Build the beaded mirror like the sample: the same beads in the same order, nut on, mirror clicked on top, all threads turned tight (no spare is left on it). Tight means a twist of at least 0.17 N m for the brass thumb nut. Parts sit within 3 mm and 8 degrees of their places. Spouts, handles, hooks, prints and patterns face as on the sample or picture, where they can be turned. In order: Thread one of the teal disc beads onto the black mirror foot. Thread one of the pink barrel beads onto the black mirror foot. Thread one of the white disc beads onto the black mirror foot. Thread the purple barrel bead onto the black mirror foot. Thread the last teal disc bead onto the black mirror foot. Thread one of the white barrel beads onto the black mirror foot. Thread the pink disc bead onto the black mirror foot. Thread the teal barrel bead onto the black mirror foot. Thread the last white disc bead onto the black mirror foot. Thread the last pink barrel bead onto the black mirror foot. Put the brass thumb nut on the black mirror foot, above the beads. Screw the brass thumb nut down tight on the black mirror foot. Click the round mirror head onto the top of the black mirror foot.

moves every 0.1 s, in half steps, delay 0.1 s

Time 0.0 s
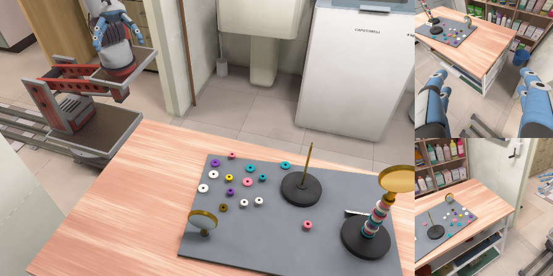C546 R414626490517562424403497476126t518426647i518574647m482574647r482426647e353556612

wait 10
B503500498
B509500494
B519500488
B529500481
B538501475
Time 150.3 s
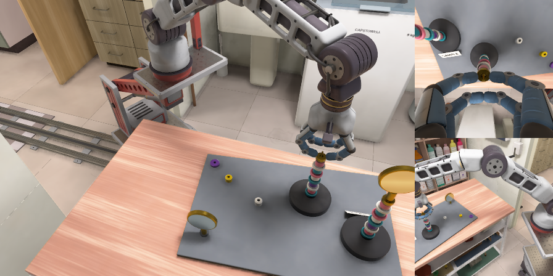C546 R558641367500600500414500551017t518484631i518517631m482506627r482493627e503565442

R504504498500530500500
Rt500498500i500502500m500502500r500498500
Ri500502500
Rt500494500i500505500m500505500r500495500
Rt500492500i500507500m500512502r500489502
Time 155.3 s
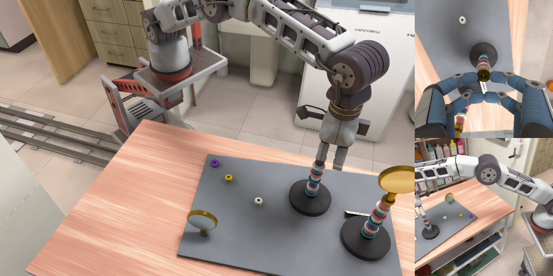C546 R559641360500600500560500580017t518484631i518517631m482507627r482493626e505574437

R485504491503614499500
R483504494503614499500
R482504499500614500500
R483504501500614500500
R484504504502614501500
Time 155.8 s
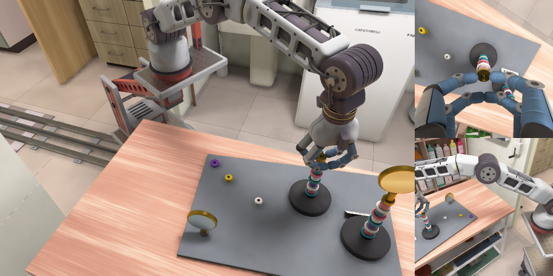C546 R555641359500600500599500490017t518484631i518517631m482506627r482493627e502572437

R483504508502614501500
R487504511500614500500
R487504513500614500500
R491502515500614500500
R494502517502614501500
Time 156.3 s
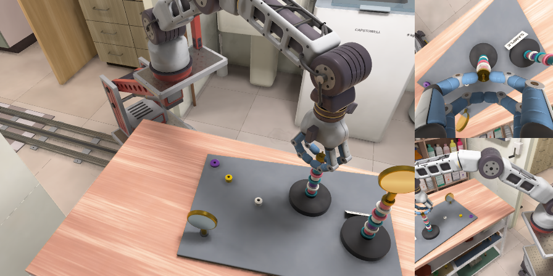C546 R552641361500600500542500409017t518484631i518517631m482506627r482493627e500565439

R499504518500614500500
R503504518500614500500
R506504518501614498500
R510502515503614499500
R513504513502614501500
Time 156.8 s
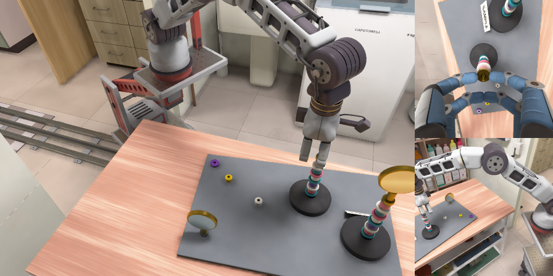C546 R552641366500600500444500417017t518484631i518516631m482506627r482493627e500561442

R514504511502614501500
R516504508502614501500
R518504504503614499500
R519504500501614498500
R518504497500612500500t500506497i500489495
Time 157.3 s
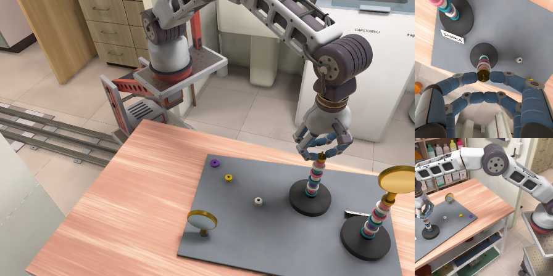C546 R556641368500600500400500506017t518483631i518516631m482506627r482493627e502563443

R515504495502598501500t500503499i500496499m500499500r500501500
R510504495503576499500t500499500i500500501m500501500r500499500
R507504497501546498500i500501500
Rt500499500m500501500r500499500
Rt500498500i500502500m500501500r500499500
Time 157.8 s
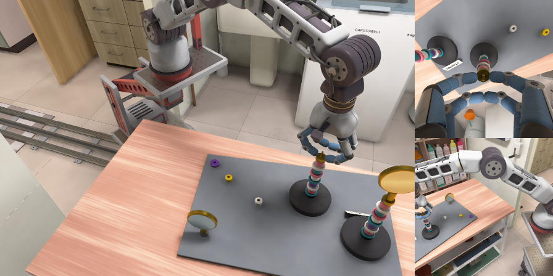C546 R559641367500600500426500567017t518483631i518517631m482507627r482492627e503565442

Rt500496500i500504500m500503500r500497500
Rt500493500i500508500m500509501r500491501
R497500501500486500500i500508500m500513503r500488503
R496498502500462500500t500498500i500504500m500511503r500489503
R491498504500432500500i500500499m500507502r500493502
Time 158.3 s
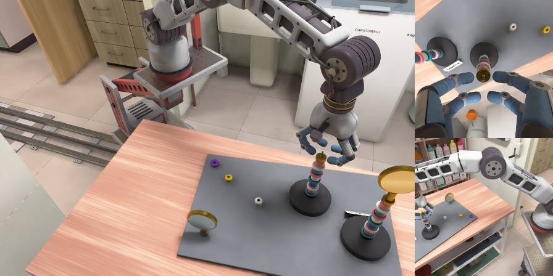C546 R558642367500600500421500562032t518476631i518524631m482517629r482483629e503565442

R487500506499408502500m500504501r500496501
R484500504499392502500
R483500501498388499500i500499500
R482500496498386499500
R483498494500386500500
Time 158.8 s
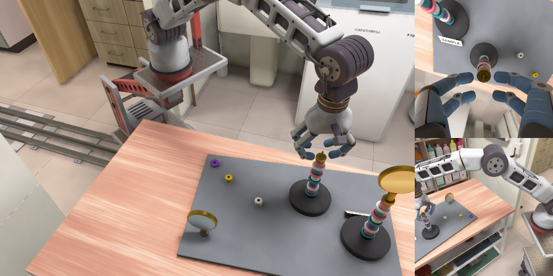C546 R555641368500600500402500478031t518476631i518523630m482522630r482478630e501561443

R486500489500386500500
R487500487500386500500
R489502487497386501500
R493502484497386501500
R496500484500386500500
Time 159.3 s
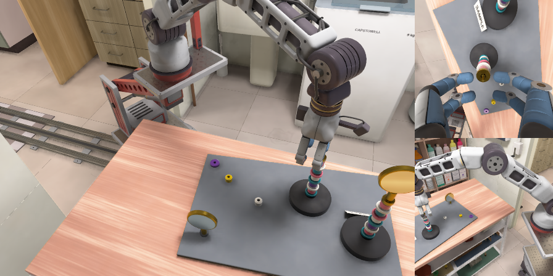C546 R551641365500600500469500405030t518476631i518523630m482523630r482477630e499563441

R501500482500386500500
R506500483498386499500
R508500484500386500500
R509500485499386502500
R513500489497386501500
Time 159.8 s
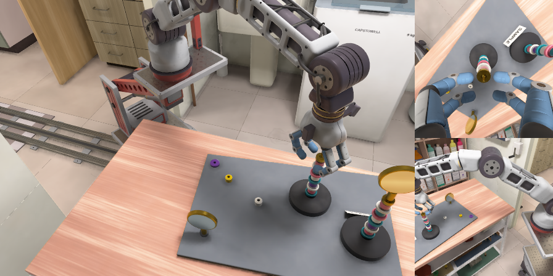C546 R552641360500600501566501425030t518476631i518523630m482523630r482477630e501569438

R516500493498386499500
R516500496500386500500
R518502497500386500500
R518500501498386499500
R516502505498386499500
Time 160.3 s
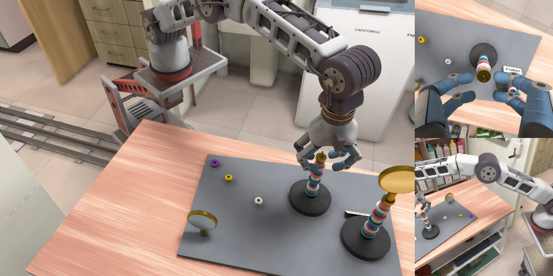C546 R556641359500600500598500518030t518477631i518523630m482523630r482477630e504574436

R515500509499386502500
R513500513499386502500
R511500516498386499500
R507498516498388499500
R504500516500388500500
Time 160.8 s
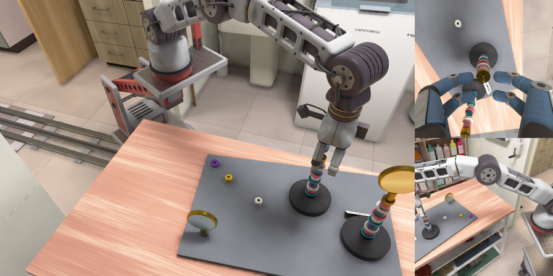C546 R560641362500600500535500594030t518477631i518523630m482523630r482477630e505572438

R502500515499394502500t500504500i500497500m500497500r500503500
R499498513498412499500t500507500i500494500m500494500r500506500
R497500510500438500500t500510500i500491500m500491500r500509500
R498500503500470500500t500501500i500498500m500498500r500502500
Rt500499498i500498498m500498498r500502498
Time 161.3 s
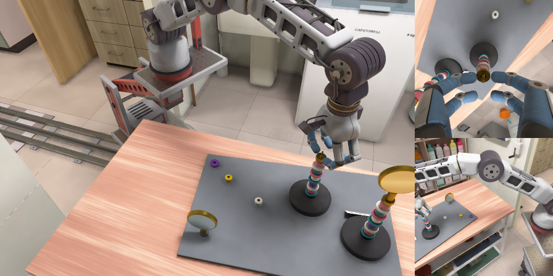C546 R560641365500600500460499592018t518483631i518518631m482516630r482484630e504569440

Rt500500497i500497497m500499498r500501498
R500500500500500500500t500503498i500495498m500496498r500504498
hold
Rt500503500i500495499m500496500r500503500
R501500498500512500500t500504499i500493498m500496499r500503499
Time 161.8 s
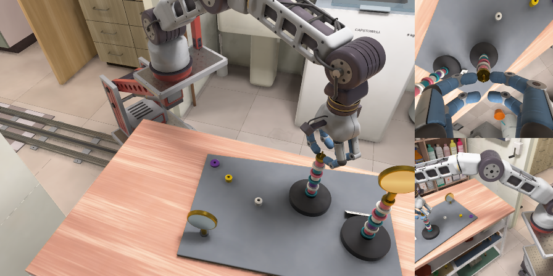C546 R560641365500600500459500591018t518483630i518517630m482513628r482487628e504568440

R501502494500538500500t501505498i500492497m500496499r500504499
R502502489500568500500t501506498i500490496m500496499r500505499
R499502486500594500500t500507497i500489495m500496498r500505498
R496502484503608499500t500508497i500488495m500496499r500504499
R494504482503612499500t500509496i500488494m500497499r500503499
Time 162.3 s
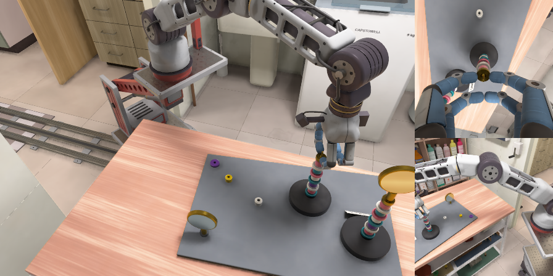C546 R560641362500600500522500598017t518483630i518516631m482507627r482493627e505572438

R490504485503614499500
R487504487500616500500
R483504490502616501500
R483504494502614501500
R482504496503614499500
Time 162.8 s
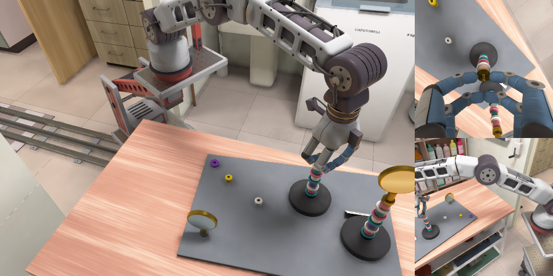C546 R557641359499600500595501531017t519484630i518517631m482507627r482493627e504574436

R481504500501614498500
R481504505500614500500
R483504508500614500500
R487504511502614501500
R487504513503614499500
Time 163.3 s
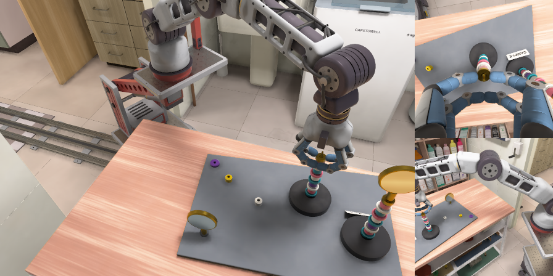C546 R552641360500600500575500434017t519484630i518517631m482507627r482493627e501569438

R491504515500614500500
R494504517500614500500
R499504518502614501500
R501504517502614501500
R506504518500614500500
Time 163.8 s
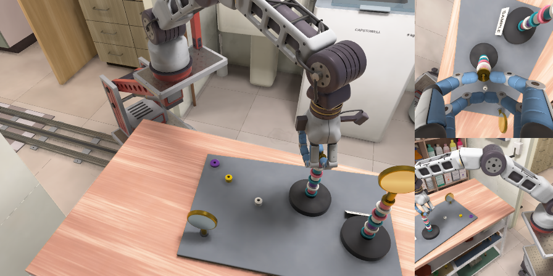C546 R551641364500600500482500402017t519484630i518517631m482507627r482493627e499563441

R510504515500614500500
R512504514503614499500
R514504511503614499500
R516504508502614501500
R518504504502614501500i501487493
